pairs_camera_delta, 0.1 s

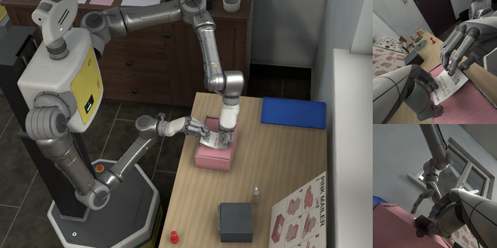R 68 40 1826, 86 45 24, 46 -48 -75, 16, tips 16 34 135, 25 67 136, 7 67 136, -12 68 131. L 155 42 1835, 10 56 82, 19 -82 54, 41, tips 14 -22 134, 25 -79 135, 6 -80 135, -11 -79 131. Base. Camera 2259, -6 -65 -76

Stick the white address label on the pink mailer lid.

R: position x=+1 y=+0 z=+0 rotation rx=+0.0 ry=+0.0 rz=+0.0 grip=-11 thumb thumb_x=+1 thumb_y=+6 thumb_z=+0 index index_x=+0 index_y=-7 index_z=+0 middle middle_x=+0 middle_y=-6 middle_z=+0 ring ring_x=+0 ring_y=-5 ring_z=+0 | L: position x=+3 y=+3 z=+12 rotation rx=+1.6 ry=-0.7 rz=-0.2 grip=+2 thumb thumb_x=+0 thumb_y=+0 thumb_z=+0 index index_x=+0 index_y=-4 index_z=+1 middle middle_x=-1 middle_y=+0 middle_z=+3 ring ring_x=+0 ring_y=+0 ring_z=+0 | base forward=+0 left=+0 turn_left=+0.0
